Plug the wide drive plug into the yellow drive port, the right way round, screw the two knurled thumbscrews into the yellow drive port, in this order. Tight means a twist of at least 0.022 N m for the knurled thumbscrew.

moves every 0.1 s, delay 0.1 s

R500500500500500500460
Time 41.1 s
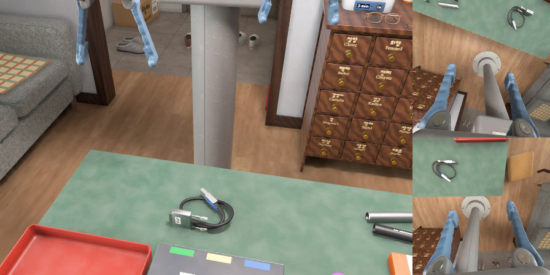C538 R452585415500600500400500505124e382519460 L541570431500600500400500505124e622525441

R501502499500502500460
R503504496500504500460
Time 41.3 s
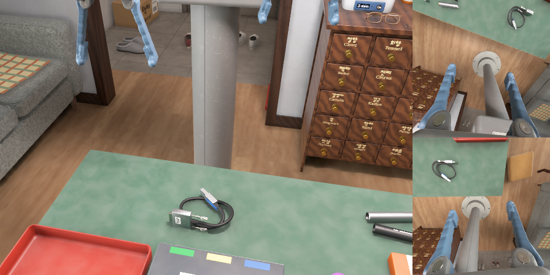C538 R452585415500600500400500506119e382519460 L541570431500600500400500505124e622525441

R506509492500509500460
R509514487501514501460
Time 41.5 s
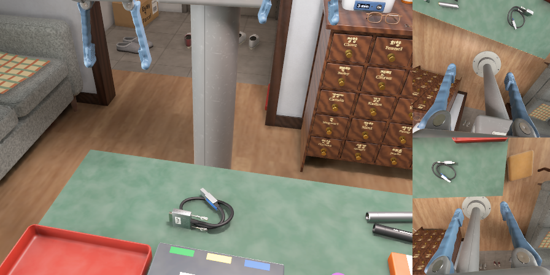C538 R453586415500600500400500509084e383519459 L541570431500600500400500505124e622525441

R511519483501520501460
R513522481501523501460
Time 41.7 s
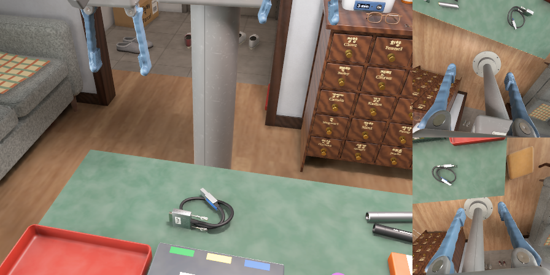C538 R455588412499600501402499519082e385521457 L541570431500600500400500505124e622525441

R514524480500524500460
R515524480500525500480
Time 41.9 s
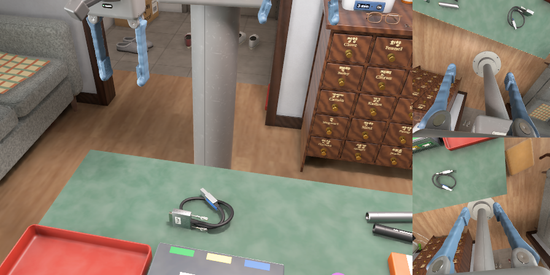C538 R457592409499600501405499532044e388524454 L541570431500600500400500505124e621525441

R515524479500525501500
R515524479501525501500
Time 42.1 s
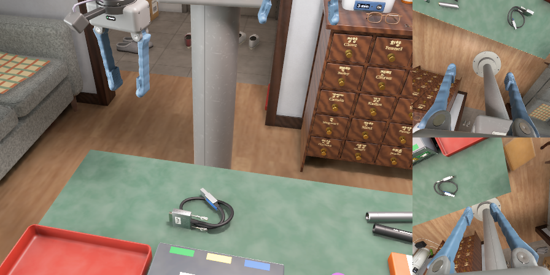C538 R459596405499600502411498545044e391526451 L541570431500600500400500505124e621525441

R515525479501525501500
R514525479500525500500
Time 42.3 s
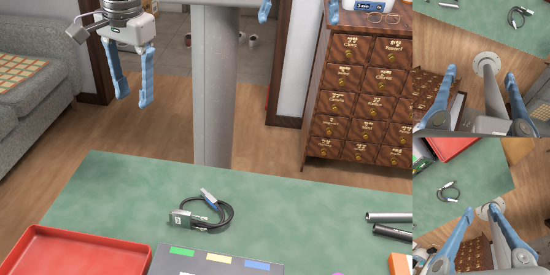C538 R462600402499600503418497557041e395529448 L541570431500600500400500505124e621525441

R515525479500525500500
R515524479500525501500
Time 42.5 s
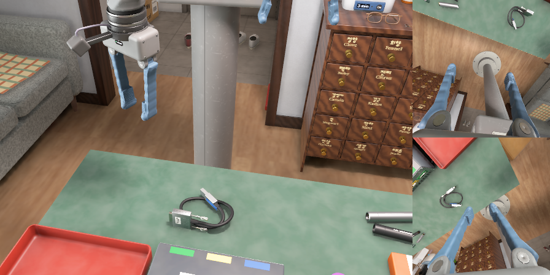C538 R464604399499600503427497568041e398532446 L541570431500600500400500505124e621525441

R515524478500525501500
R515524479500525501500
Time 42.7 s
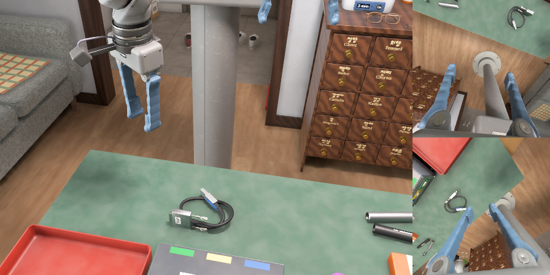C538 R466608395499600504437496577041e402535444 L541570431500600500400500505124e621525441

R515524479500525501500
R515524479500525501500
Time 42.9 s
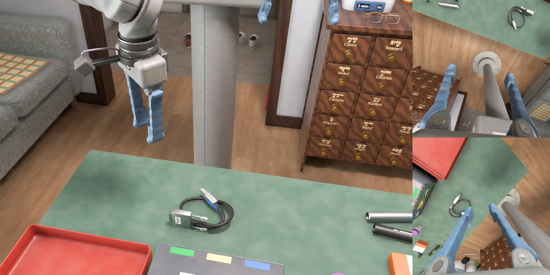C538 R469612392499600505448495586041e406538442 L541570431500600500400500505124e621525441

R515524479500525501500
R515524479500525500500
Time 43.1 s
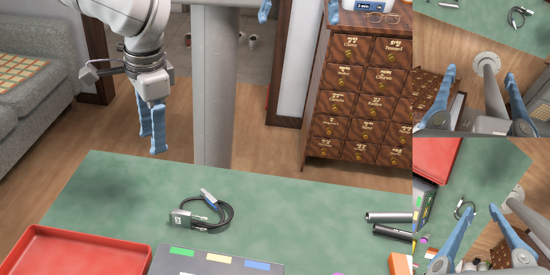C538 R471615388499600505461495592041e410541440 L541570431500600500400500505124e621525441

R515524479500525500500
R515524479500525500500e527523493
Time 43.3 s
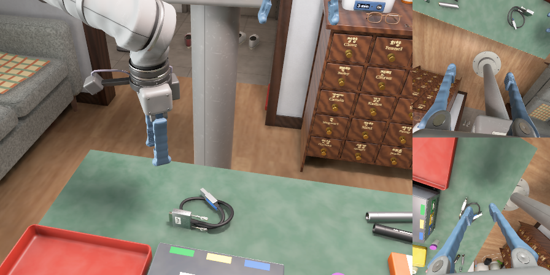C538 R474619385500600506474494596041e414544439 L541570431500600500400500505124e621525441

R515525479500525501500e529523494
R515525479500525501500
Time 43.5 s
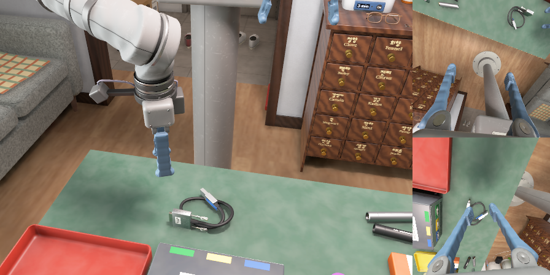C538 R476623382500600506488494599041e419548438 L541570431500600500400500505124e621525441

R515524480500524501500
R514523480500523501500
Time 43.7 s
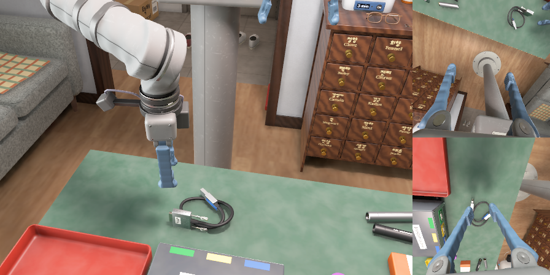C538 R478627378501600507502493600041e424551437 L541570431500600500400500505124e621525441

R512519483500520501500
R509515487500515500500
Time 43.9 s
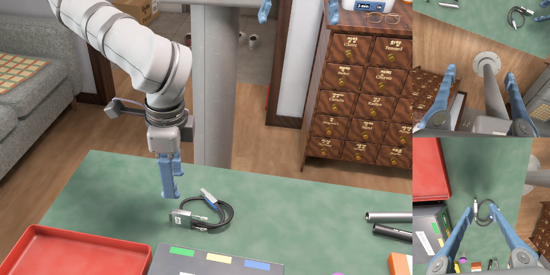C538 R481631375501600507514493599041e430554436 L541570431500600500400500505124e621525441

R506510491499510500500
hold
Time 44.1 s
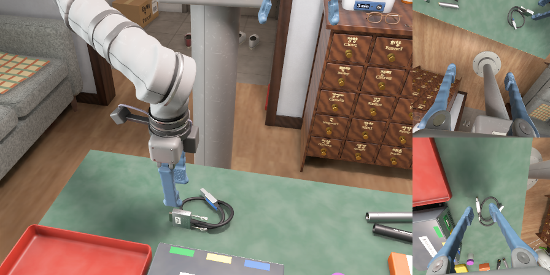C538 R482632374502600507521492598041e433555436 L541570431500600500400500505124e621525441

hold
hold
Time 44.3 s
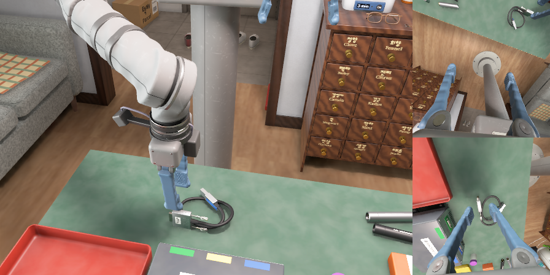C538 R482633373502600507523493597041e433555436 L541570431500600500400500505124e622525441

R500500500500500500500
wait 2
R501503500500500500496
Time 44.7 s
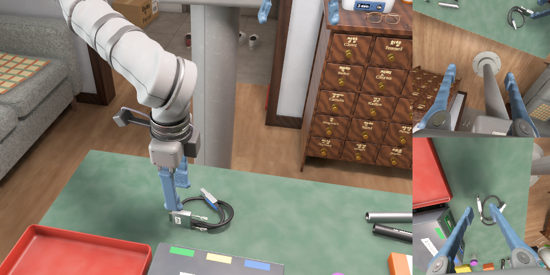C538 R482633373502600507523493597041e433555436 L541570431500600500400500505124e622525441

R501508499
R501516499
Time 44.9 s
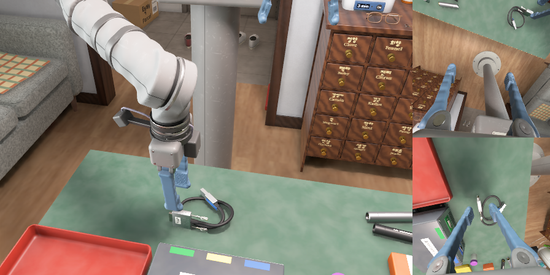C538 R482634373502600507523493597041e434556436 L541570431500600500400500505124e622525441

R501522498500501500500
R501526498
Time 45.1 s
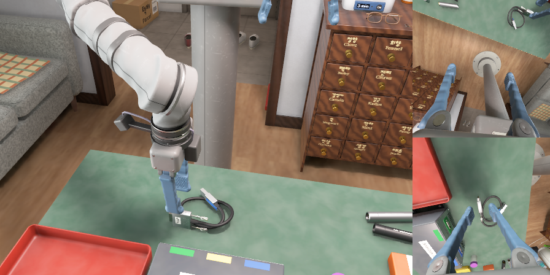C538 R482637373502600507523493597037e435558436 L541570431500600500400500505124e622525441

R501527497500502500500
R501523498
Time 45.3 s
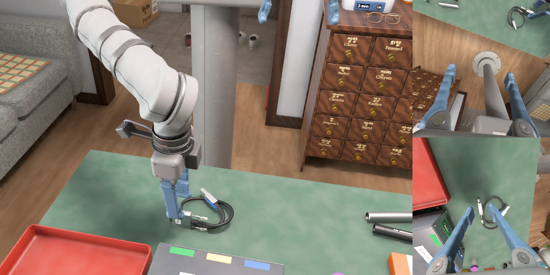C538 R482641372502600507524493597037e437560437 L541570431500600500400500505124e622525441

R501517498
R501511499
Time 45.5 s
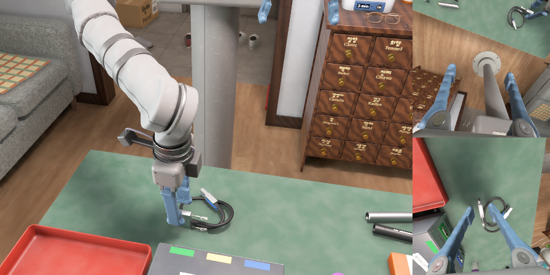C538 R483645372502600507525492597037e439562437 L541570431500600500400500505124e622525441

hold
hold
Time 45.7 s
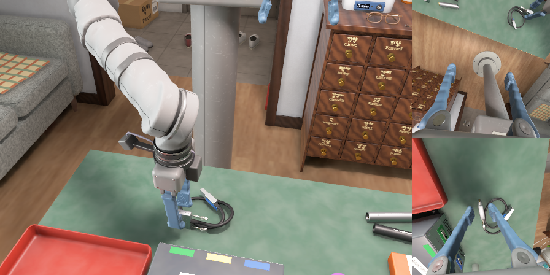C538 R483646372502600507525493597037e440562437 L541570431500600500400500505124e622525441

R500500500499500500464
hold
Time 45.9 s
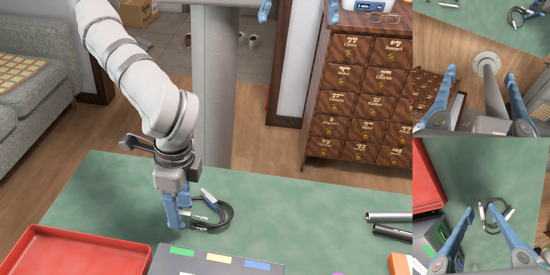C538 R483646372502600507525493597037e440563437 L541570431500600500400500505124e622525441

R500500500
R500500500500500500500
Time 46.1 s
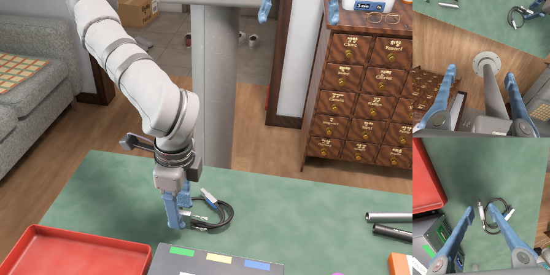C538 R483646372502600506525493597034e439563437 L541570431500600500400500505124e622525441

hold
hold
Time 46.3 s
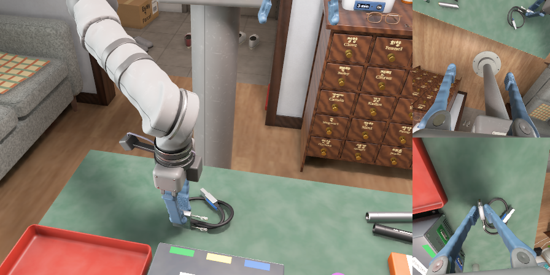C538 R483646372502600506525493597011e439563437 L541570431500600500400500505124e622525441

hold
hold
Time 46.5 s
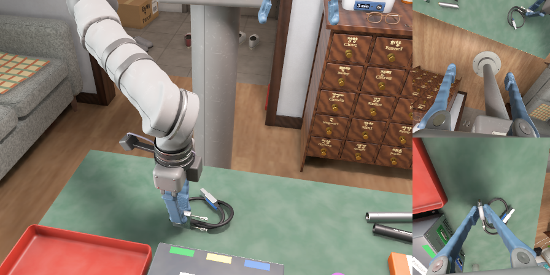C538 R483646372502600507525493597011e439563437 L541570431500600500400500505124e622525441

R500496500
R500492500
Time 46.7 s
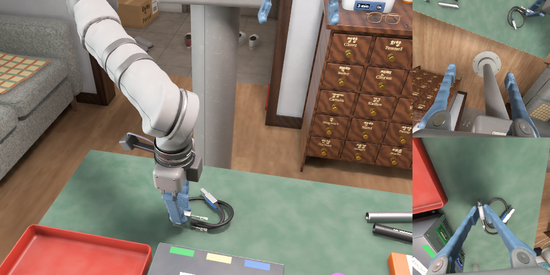C538 R483646372502600507525493597011e439562437 L541570431500600500400500505124e622525441

R500487500500497500500
R500485501500494500500
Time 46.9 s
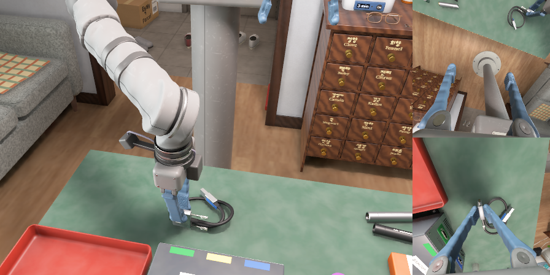C538 R483644372502600506524493597011e438561437 L541570431500600500400500505124e622525441

R500487501500489500500
R500491502500484500500
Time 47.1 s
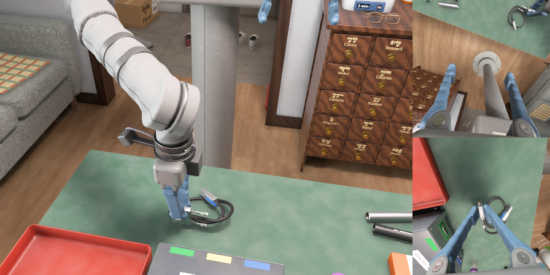C538 R483642372501600506519494598011e437560436 L541570431500600500400500505124e622525441

R500495503500480500500
R500497503500477500500
